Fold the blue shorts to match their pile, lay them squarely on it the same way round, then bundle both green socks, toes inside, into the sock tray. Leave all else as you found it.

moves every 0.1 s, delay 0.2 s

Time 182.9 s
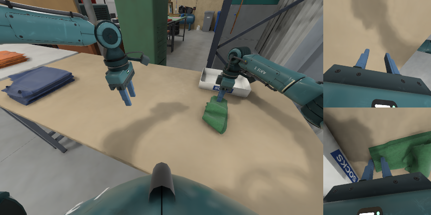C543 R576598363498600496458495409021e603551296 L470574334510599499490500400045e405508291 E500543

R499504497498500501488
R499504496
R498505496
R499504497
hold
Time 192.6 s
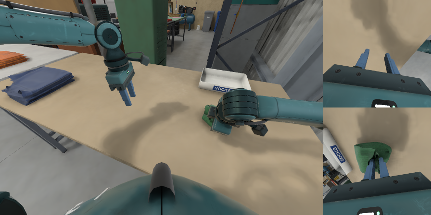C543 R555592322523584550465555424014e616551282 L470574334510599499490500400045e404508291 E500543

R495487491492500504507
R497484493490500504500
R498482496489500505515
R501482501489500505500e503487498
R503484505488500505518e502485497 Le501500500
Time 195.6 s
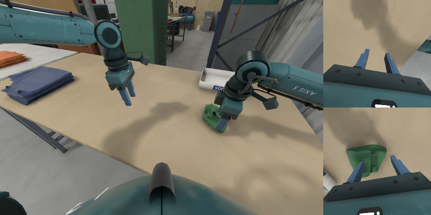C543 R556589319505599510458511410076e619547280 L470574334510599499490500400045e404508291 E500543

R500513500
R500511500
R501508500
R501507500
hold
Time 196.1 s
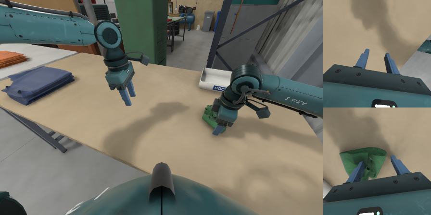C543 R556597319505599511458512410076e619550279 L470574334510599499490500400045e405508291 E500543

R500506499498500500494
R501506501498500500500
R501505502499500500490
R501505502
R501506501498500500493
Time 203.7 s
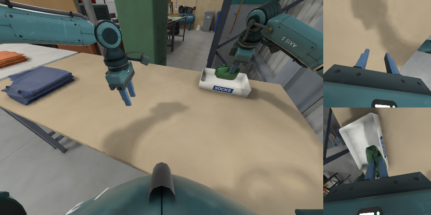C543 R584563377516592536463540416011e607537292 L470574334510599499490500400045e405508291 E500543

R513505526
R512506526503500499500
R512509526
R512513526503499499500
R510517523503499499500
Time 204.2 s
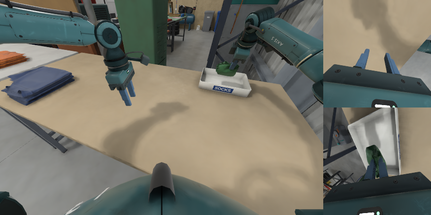C543 R591566391517590540464544417011e599536298 L470574334510599499490500400045e405508291 E500543

R508521519
R506525514502499499500
R504527508502499499500
R502524502501500500500
R499519497499500501500
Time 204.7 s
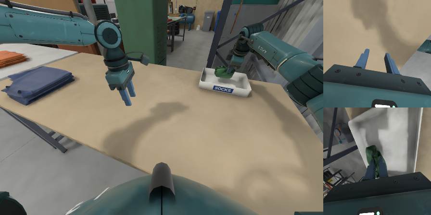C543 R596577401518588543466547418011e590539303 L470574334510599499490500400045e405508291 E500543

R498515495497500501500
R498515494496500501500
R497515493497500501500
R496514492497500501500
R497512493497500502500
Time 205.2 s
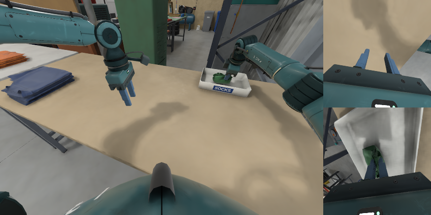C543 R596587399516590540466543417011e591544303 L470574334510599499490500400045e405508291 E500543

R497510494497500502500
R498509495497500501500
R498508496497500501500
R498507497
R498505498498500501500
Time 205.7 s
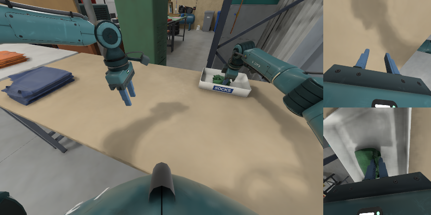C543 R594592396514593535465538414011e593547302 L470574334510599499490500400045e404508291 E500543

R499504499
hold
hold
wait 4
R500501500500500500510
R500501500500500500507
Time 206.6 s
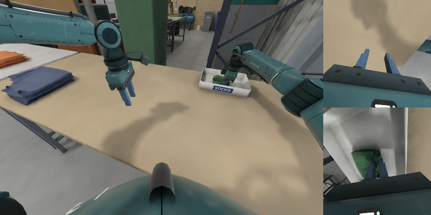C543 R594594395513593533464536414011e592547302 L470574334510599499490500400045e405508291 E500543

hold
hold
R500500500500499500507
hold
hold
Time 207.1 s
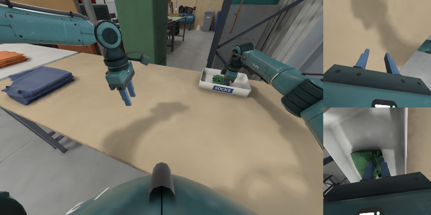C543 R594594395513593533464536414018e592548302 L470574334510599499490500400045e405508291 E500543

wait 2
R500499500
R500497499
R499493498500500500503
R499490497
R499487496500501500497
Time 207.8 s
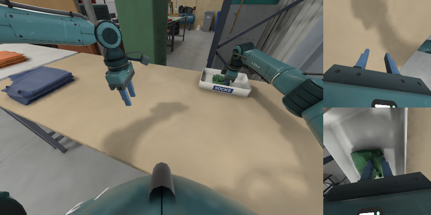C543 R593593395513593533465536413027e593547302 L470574334510599499490500400045e405508291 E500543

R499485495
R498483495
R497479494500500500515
R497476492
R497473491
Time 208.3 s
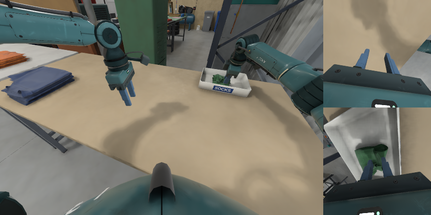C543 R592586392513593533464536414026e595545300 L470574334510599499490500400045e404508291 E500543

R497472491
R497478493
R499489496
hold
hold
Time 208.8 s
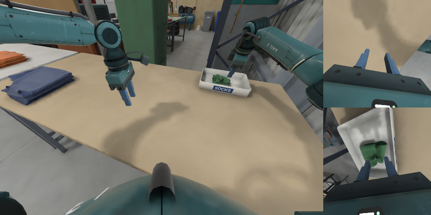C543 R591573388513593533464536414040e598539298 L470574334510599499490500400045e405508291 E500543

hold
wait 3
R498492489498499500506
R497483477497499501512
R497481470497500501500
R498486469497500501506
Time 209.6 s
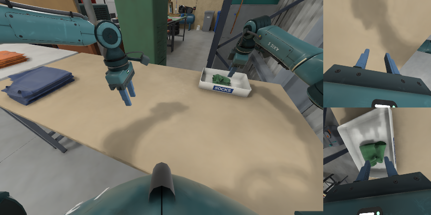C543 R591572386513594532465535413044e599538298 L470574334510599499490500400045e404508291 E500543

R497489469497500501500
R498491468497500501506
R498493467497499501500
R499494466496499501506
R499495465496500501500
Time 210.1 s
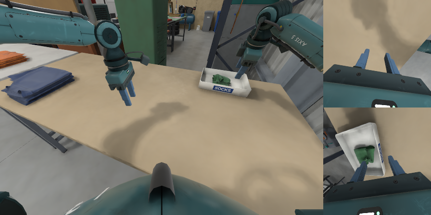C543 R589564370511595528464530412064e610537290 L470574334510599499490500400045e405508291 E500543

R499497467497500501500
R500499479498500501500
hold
R500501500
hold
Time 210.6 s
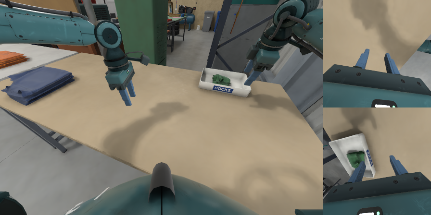C543 R588562354509597523464525410070e617538281 L470574334510599499490500400045e404508291 E500543

hold
hold
hold
hold
hold
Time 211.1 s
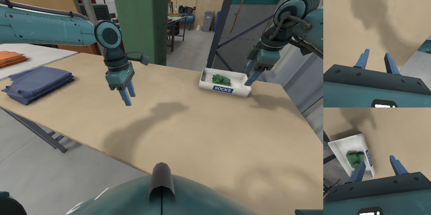C543 R588562354509597523464525410070e617538281 L470574334510599499490500400045e405508291 E500543

hold
hold
hold
hold
hold
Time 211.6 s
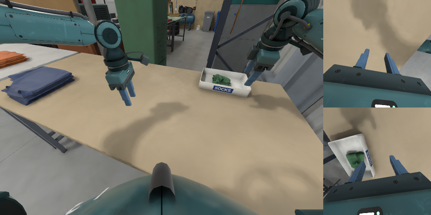C543 R588562354509597523464525410070e617538281 L470574334510599499490500400045e405508291 E500543

done
